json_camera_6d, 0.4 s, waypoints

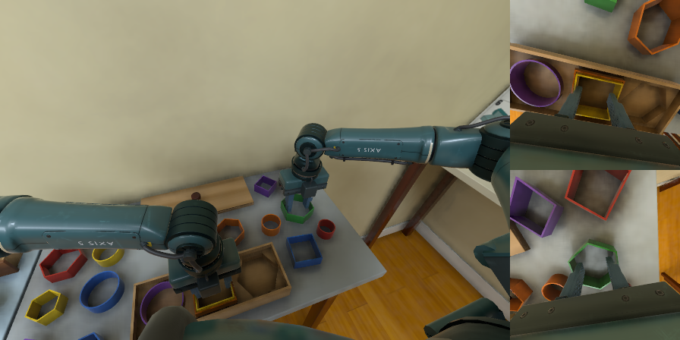R 116 95 611, -2 75 66, 97 -15 20, 40. L -84 230 443, -1 73 68, 95 -21 24, 47. Base. Camera 502, 0 -75 -66
{"right": {"position": [0.116, 0.095, 0.611], "rotation": [-0.250, -0.646, 0.721, 0.968, -0.155, 0.198], "gripper": 0.040}, "left": {"position": [-0.084, 0.230, 0.443], "rotation": [-0.319, -0.651, 0.689, 0.948, -0.213, 0.237], "gripper": 0.047}, "base": [0.000, 0.000, 0.000]}

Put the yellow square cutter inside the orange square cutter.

{"right": {"position": [0.116, 0.100, 0.615], "rotation": [-0.257, -0.645, 0.720, 0.966, -0.159, 0.202], "gripper": 0.057}, "left": {"position": [-0.084, 0.234, 0.446], "rotation": [-0.319, -0.652, 0.688, 0.948, -0.214, 0.236], "gripper": 0.039}, "base": [0.000, 0.000, 0.000]}
